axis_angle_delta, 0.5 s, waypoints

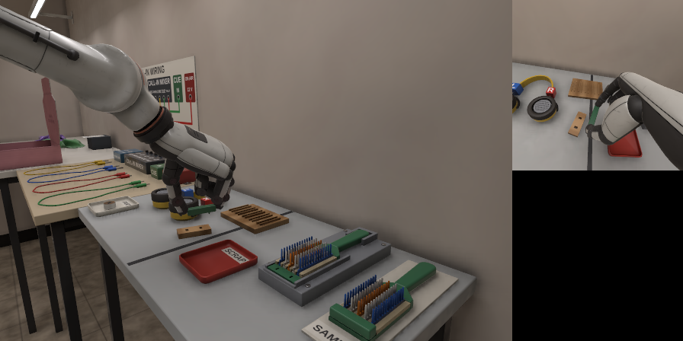R 579 -79 81, 20 30 -93, 84 -53 1, 32, tips 21 29 177, 23 102 178, 9 63 89, -14 59 80, -31 59 73. Camera 157 -544 285, 77 60 -22, 61 -79 -2

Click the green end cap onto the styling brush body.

position: -1.5 -5.3 0.9; rotation: 0.00 0.04 -1.00 17.0; gripper: 1.7; thumb: 0.3 2.9 -0.7; index: 0.3 -2.7 -0.7; middle: 0.0 0.1 -0.1; ring: -0.1 0.2 -0.1; little: 0.0 0.0 0.0
